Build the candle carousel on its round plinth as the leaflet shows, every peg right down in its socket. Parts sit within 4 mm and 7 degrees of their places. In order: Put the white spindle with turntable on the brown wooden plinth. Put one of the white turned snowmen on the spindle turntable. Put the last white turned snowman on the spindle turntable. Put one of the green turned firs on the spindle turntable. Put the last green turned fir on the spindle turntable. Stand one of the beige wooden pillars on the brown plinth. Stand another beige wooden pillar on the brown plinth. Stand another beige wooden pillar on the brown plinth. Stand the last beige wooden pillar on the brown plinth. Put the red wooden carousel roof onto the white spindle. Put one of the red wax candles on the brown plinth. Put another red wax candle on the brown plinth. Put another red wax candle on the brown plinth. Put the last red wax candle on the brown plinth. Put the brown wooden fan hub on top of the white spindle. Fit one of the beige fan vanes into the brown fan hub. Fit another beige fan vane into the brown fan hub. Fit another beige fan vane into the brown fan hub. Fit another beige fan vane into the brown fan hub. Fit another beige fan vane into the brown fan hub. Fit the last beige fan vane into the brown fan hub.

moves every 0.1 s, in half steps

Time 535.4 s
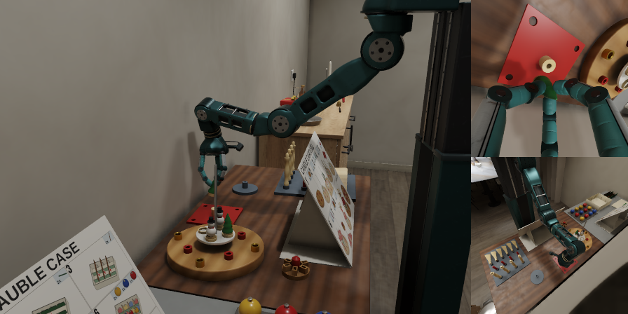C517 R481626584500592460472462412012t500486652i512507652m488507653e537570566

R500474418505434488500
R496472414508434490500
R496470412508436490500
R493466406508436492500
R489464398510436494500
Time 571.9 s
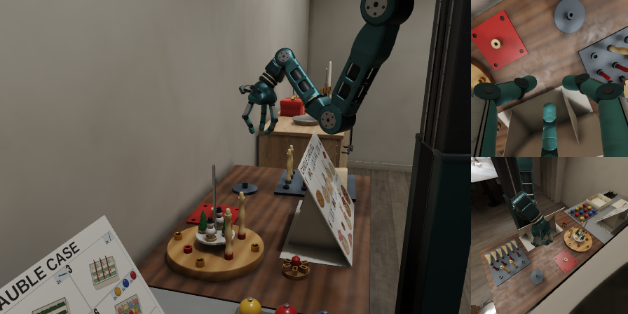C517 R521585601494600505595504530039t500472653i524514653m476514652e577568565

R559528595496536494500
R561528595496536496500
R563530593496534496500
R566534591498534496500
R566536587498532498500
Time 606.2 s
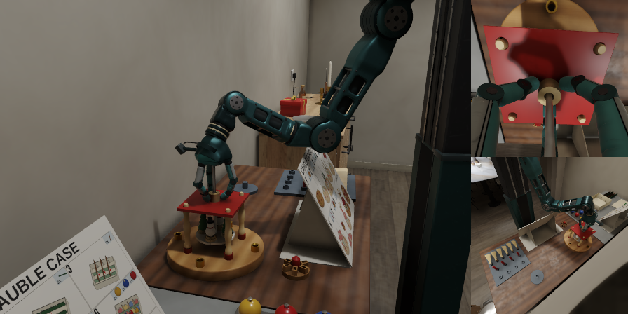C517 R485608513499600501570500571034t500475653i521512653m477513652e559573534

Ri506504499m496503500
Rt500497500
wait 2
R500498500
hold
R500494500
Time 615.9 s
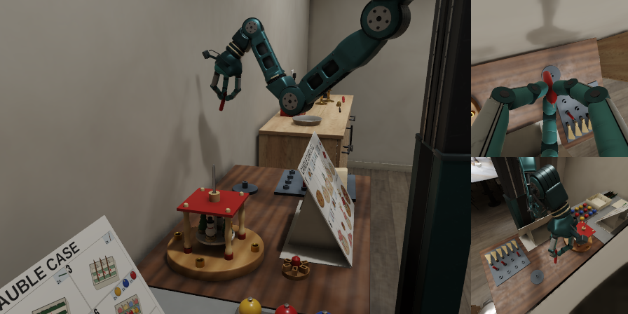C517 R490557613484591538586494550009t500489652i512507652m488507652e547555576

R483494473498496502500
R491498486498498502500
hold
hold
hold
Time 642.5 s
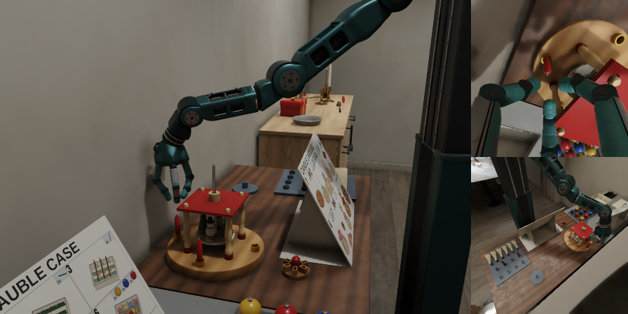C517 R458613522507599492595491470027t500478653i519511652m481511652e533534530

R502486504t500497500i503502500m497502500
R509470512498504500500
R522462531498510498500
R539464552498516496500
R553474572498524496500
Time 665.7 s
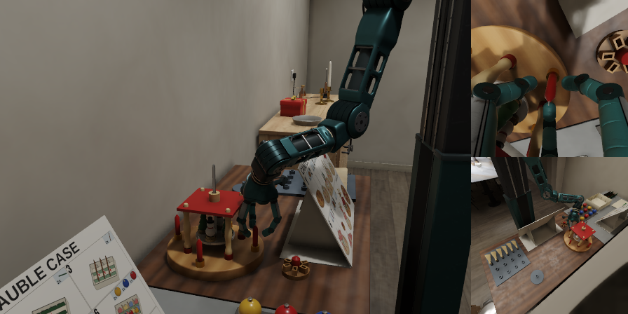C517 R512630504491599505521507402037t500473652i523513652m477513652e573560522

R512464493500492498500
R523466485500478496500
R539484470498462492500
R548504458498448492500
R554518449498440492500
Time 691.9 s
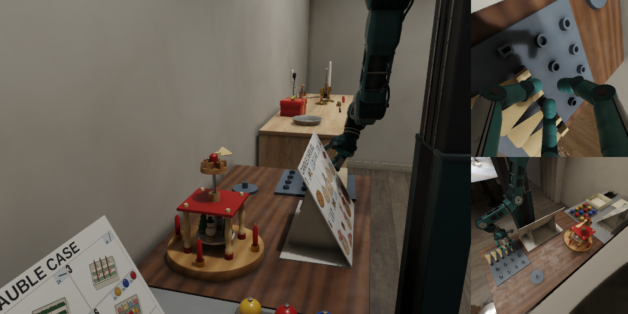C517 R584631632446581522483463591024t500480652i518510652m482510652e603559572

R503536470478502501500
R499522478488498501500
R497510488494498500500
R498504494
hold
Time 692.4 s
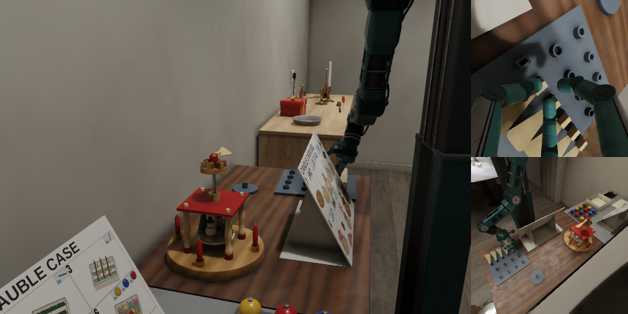C517 R584636628445582515483471594024t500480652i518510652m482510652e604558576

hold
hold
R500512500500500504500
R502526500500500506500
R502530500500500506500
R502524500500500506500
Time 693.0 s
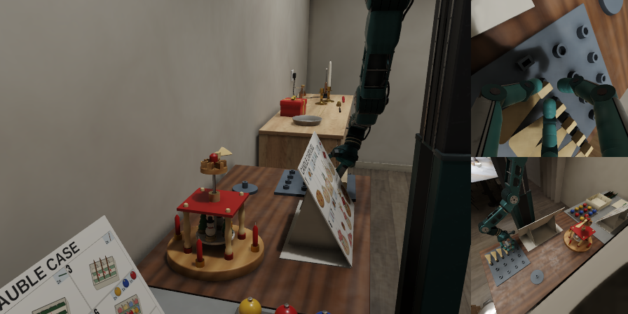C517 R584639628442580515483471594024t500480652i518510652m482510652e605556579

hold
R500504500
hold
hold
Rt500506501i496498501m504497501
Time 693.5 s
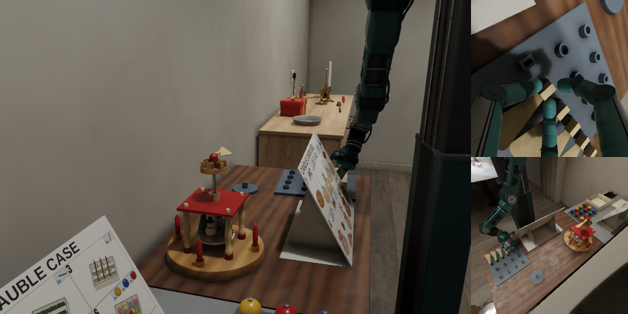C517 R584642628441579515484470594024t500480652i518510652m482510652e606555581

hold
Rt500505500m505497500
hold
Rt500502499
Rt500503499m503498499
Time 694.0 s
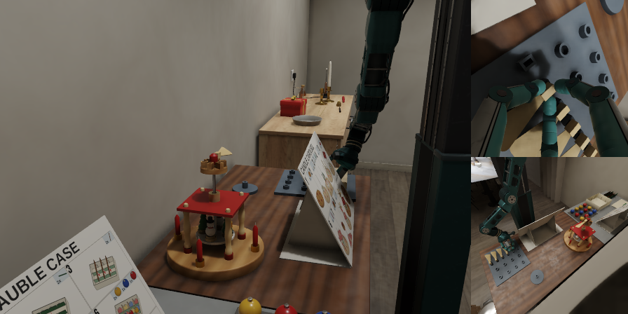C517 R584642628441579515484470594015t500485653i514508653m486508653e606555581

Rt500504499m505497499
Rt500504498m506497498
Rt500504498m506496498
Rm507496497
Rm506496496
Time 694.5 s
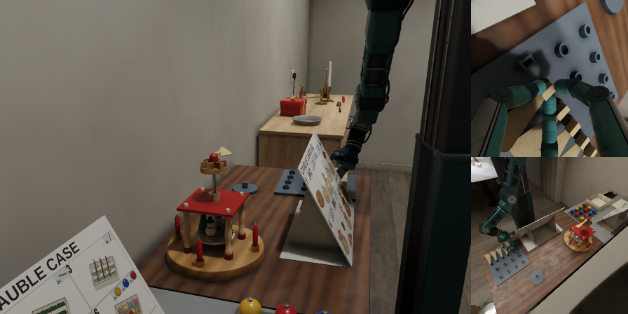C517 R584642628441579515484470594013t500486653i514508653m488507653e606555581

hold
R500498500
R500484500
R498466502502498500500
R489450513508490498500
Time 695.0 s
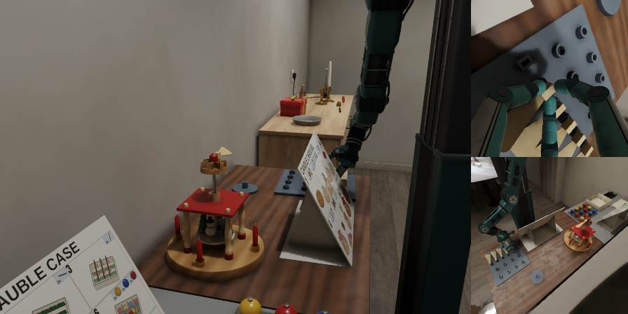C517 R584639628441579515484470594013t500486653i514508653m488507652e605556578

R473442527516480497500
R450436536524466497500
R426434540528452497500
R412434534530444497500
R405436527530442499500
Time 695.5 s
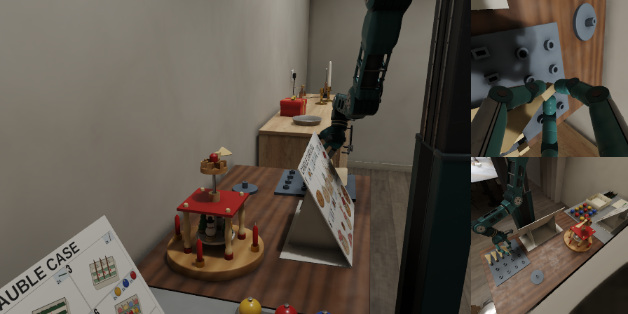C517 R570622636439578511454453575013t500486653i514508653m488507652e598557578

R400440513530440499500
R400440505530440499500
R398442493528440499500
R399442485528440499500
R399444475526438499500
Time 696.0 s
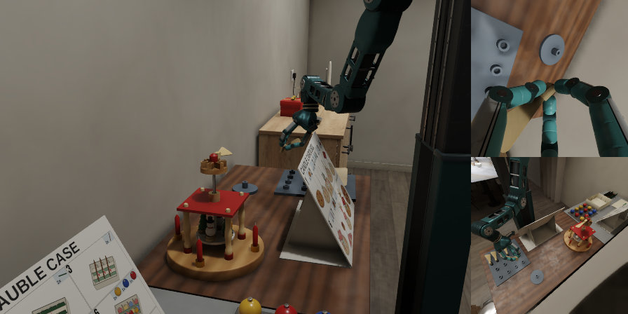C517 R544607636438578498424441527013t500486653i514508653m488507652e586555579

R400446469526438501500
R404446459526440501500
R406448450526440499500
R409448444526440497500
R413448438524440499500
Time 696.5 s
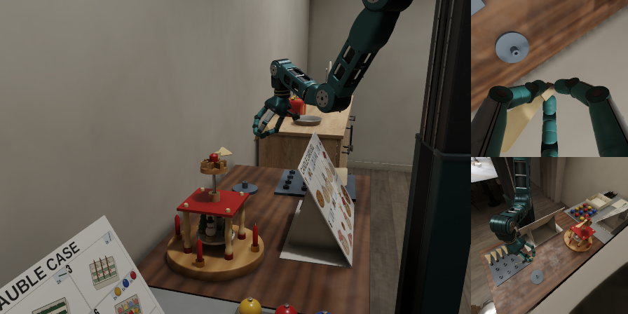C517 R519593624445582484424442470013t500486653i514508653m488507652e574554576

R417448432524440499500
R422450426524440497500
R428452421526440497500
R432452415526438497500
R436452411526438497500
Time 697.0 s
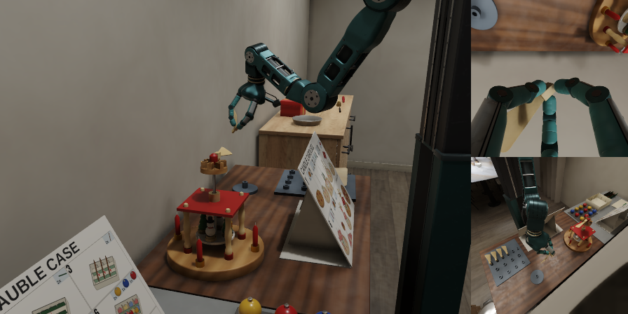C517 R500580604458588476453457423013t500486653i514508653m488507652e562552568

R439450407526440497500
R447452402526440495500
R453452400526440495500
R459454398526440495500
R463456396528442495500
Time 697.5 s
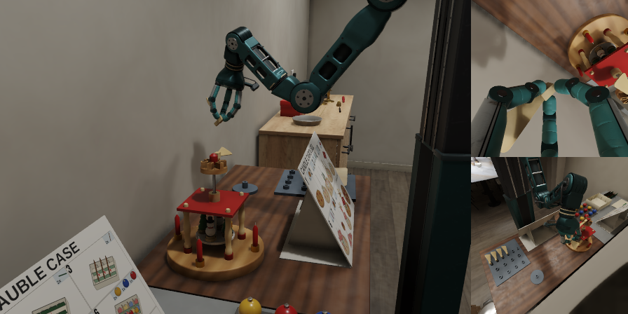C517 R488568579475595480500480402013t500486653i514508653m488507652e552550556

R469456393528442493500
R473458391528442493500
R481466391528444491500
R487476397528448491500
R494496412522458491500
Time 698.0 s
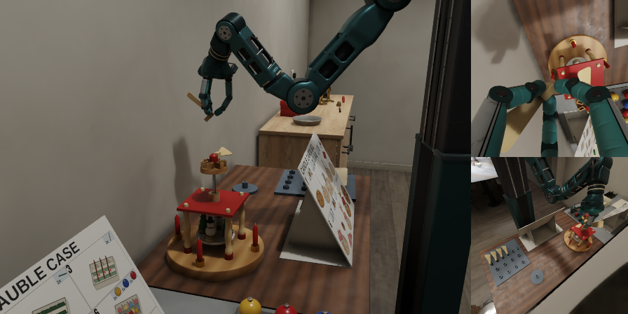C517 R482559552489599497548503412013t500486653i514508653m488507652e545547539

R499514432516470491500
R502524460510484492500
R503526484504492496500
R504518496
R502506500498500500500
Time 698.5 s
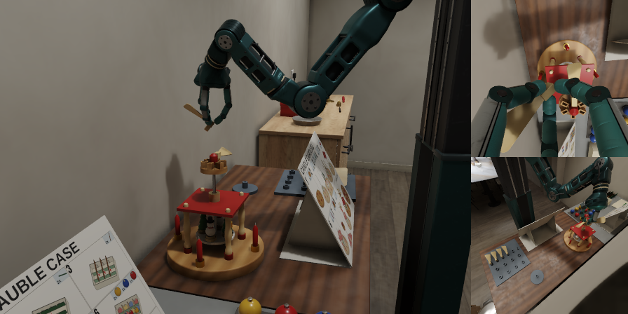C517 R483563542494600504561507421013t500486653i514508653m488507652e548549533

hold
hold
B499500499
B492500492
B479500479
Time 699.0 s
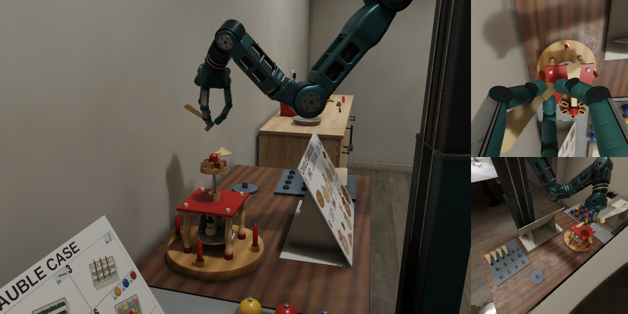C517 R483563543494600503560506420013t500486653i514508653m488507652e548548534

R504498502 B463501464
B450502452
R514492503 B442503445
B439503442
B440503444
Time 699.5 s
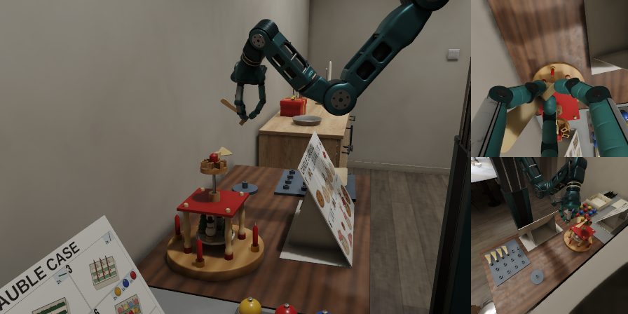C517 R507563559495600504548506412013t500486653i514508653m488507652e573548541

B447502450
R493504498 B458502460
B472501473
hold
R492504501 B498500505
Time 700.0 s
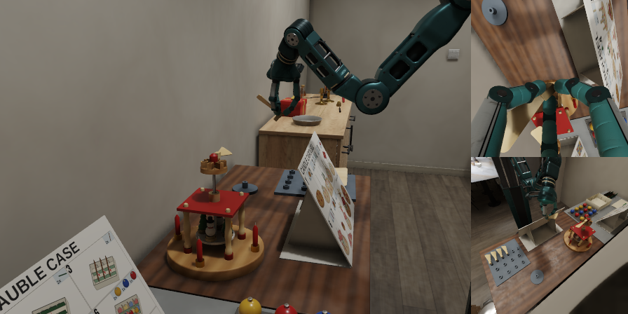C517 R535563571495600505534506406013t500486653i514508653m488507652e593548543

B501500516
B500500528
R501498496 B500500539
B500500549
R505496495 B500500558
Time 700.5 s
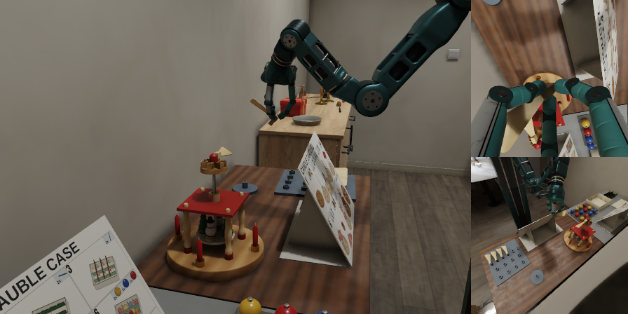C517 R529563556495600504544506411013t500486653i514508653m488507652e591548535

B500500566
B500500573
R496502501 B500500578
B500500581
B500500583
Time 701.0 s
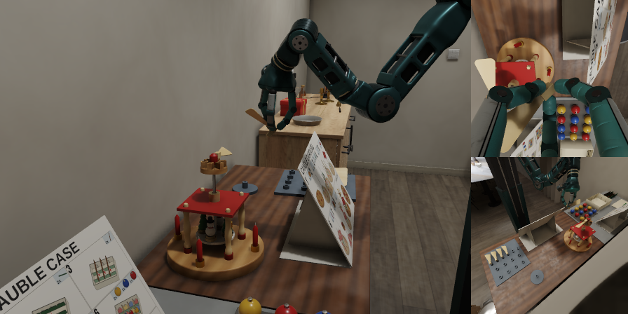C517 R525563521494600503566506425013t500486653i514508653m488507652e591548516

B500500583
B500500582
B500500578
B500500573
R500500500 B500500566
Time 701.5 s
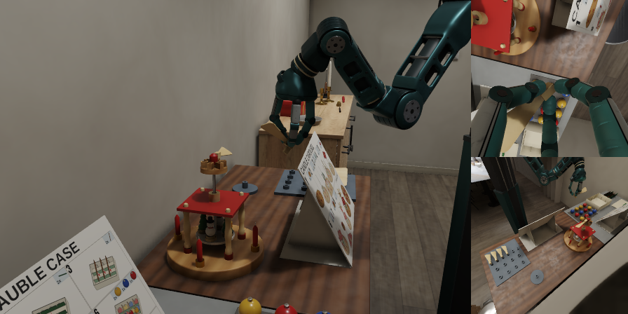C517 R533563482493600501585506447013t500486653i514508653m488507652e597548497

B500500558
B500500549
R499500502 B500500539
B500500528
R498500504 B500500516
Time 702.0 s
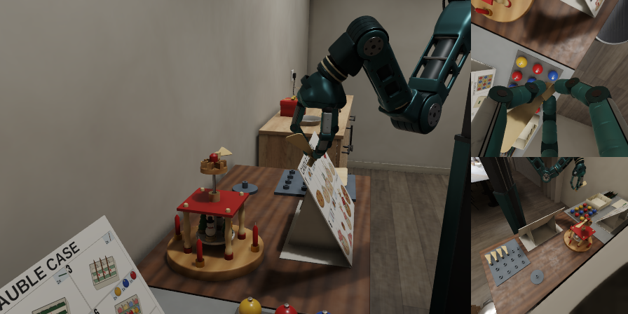C517 R542563462493600500592506462013t500486653i514508653m488507652e602548487

R498500504 B502500503
B507500489
B516500474
R495502502 B526499459
B535498445
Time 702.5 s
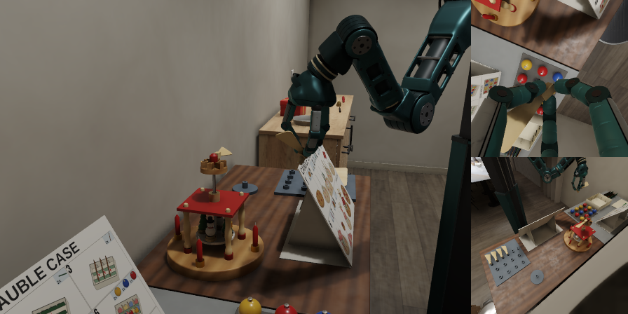C517 R534563466493600500590507457013t500486653i514508653m488507652e595548488

B542498435
R493504501 B547497429
B549497424
B550496422
B549496425
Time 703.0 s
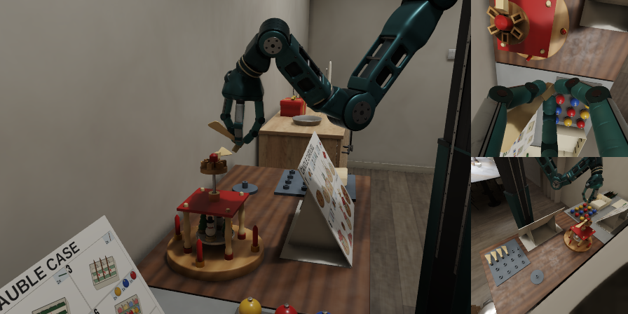C517 R499563494494600502576506435013t500486653i514508653m488507652e565548499

B546497431
B540498441
R502498500 B532498451
B524499462
R508496498 B514499478
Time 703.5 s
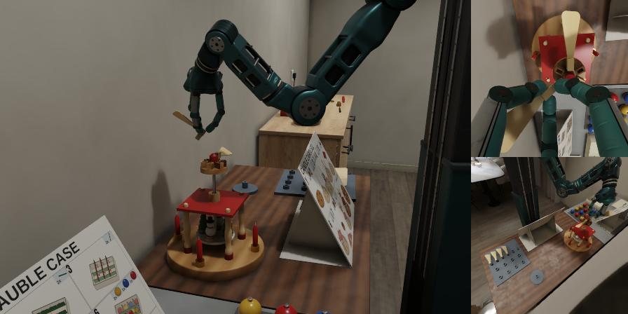C517 R477564522494600503561506421013t500486653i514508653m488507652e543548514

hold
R506496494
hold
hold
hold
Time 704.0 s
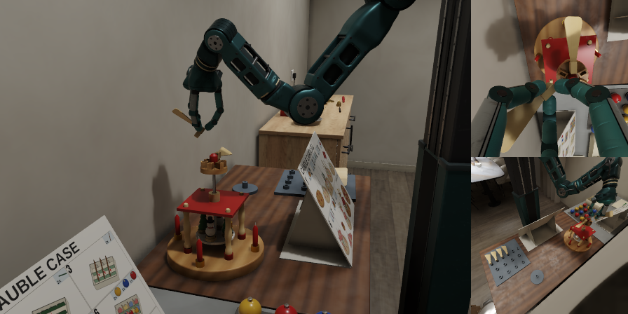C517 R477563523494600503560506420013t500486653i514508653m488507652e542548514

hold
hold
hold
hold
R496488498500500496500
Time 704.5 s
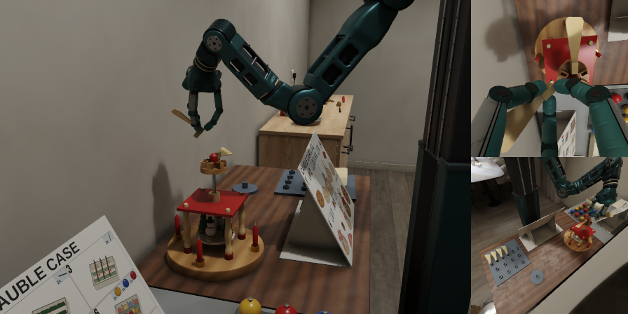C517 R477563523494600503560506420013t500486653i514508653m488507652e542548514

R490480501499500490500
R484486497499498478500
R484502491498496466500
R487520479500494456500
R494532468501492450500
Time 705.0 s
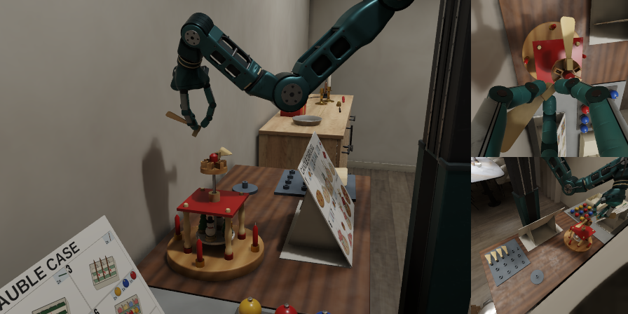C517 R474562521517599503562492422013t500486653i514508653m488507652e531539513

R500538464501490450500
R504536466502490456500
R509536472502494464500
R511534479503496472500
R509528489501498482500
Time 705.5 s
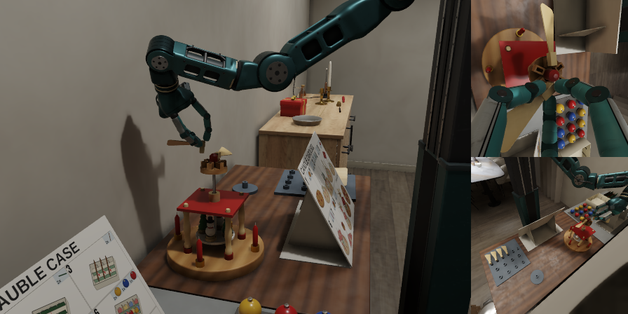C517 R477571513552585507560470426013t500486653i514508653m488507652e522526508

R508520496500500492500
R504512498
R502506500
hold
R500502500500500500500
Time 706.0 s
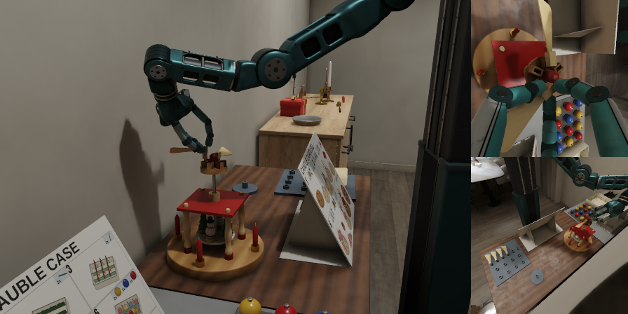C517 R478574513555583507559468426013t500486653i514508653m488507652e521525508

hold
R500500500
hold
hold
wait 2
R496504500502498494500
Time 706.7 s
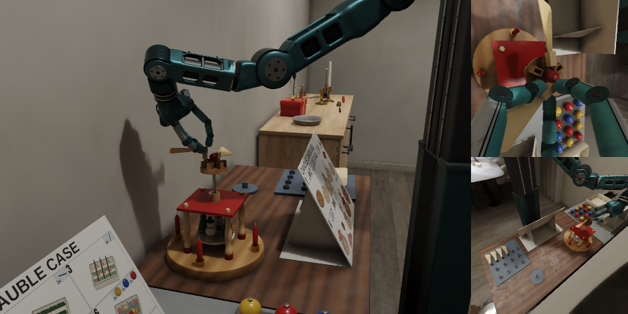C517 R478574513555583507559468426013t500486653i514508653m488507652e521525508

R494508500503496488500
R496510498503496490500
R500512498
R500508498
hold
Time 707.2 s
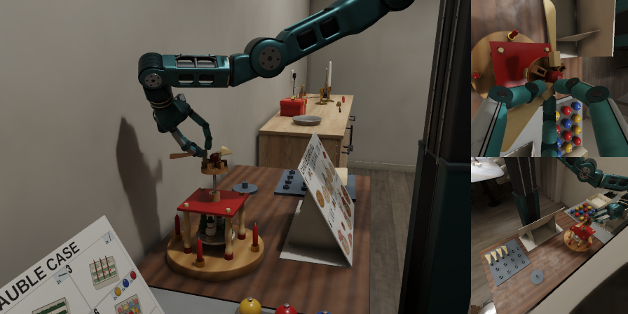C517 R477577513560579510558466426013t500486653i514508653m488507652e518519506

R500500500
hold
R500502500
R500508500
R500514498
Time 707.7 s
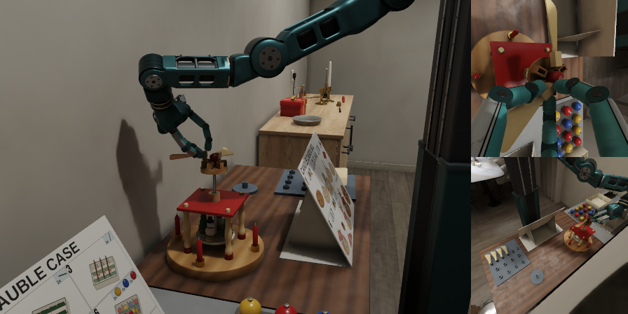C517 R477578513560580510558466426013t500486653i514508653m488507652e518519506

R500514498
R500514498
hold
hold
R500500500
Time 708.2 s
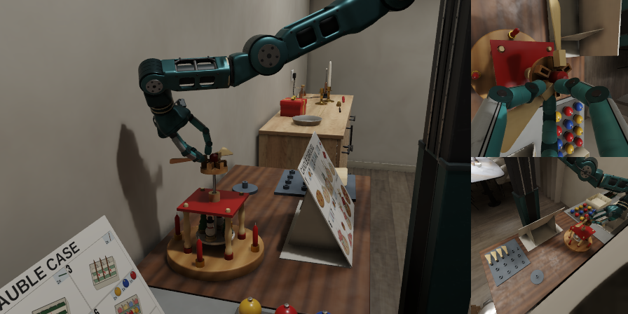C517 R477580512560579510558466426013t500486653i514508653m488507652e517517506

hold
hold
hold
Rt500501500m500500501
Rt500501500m500500501
Rt500499500m500500499
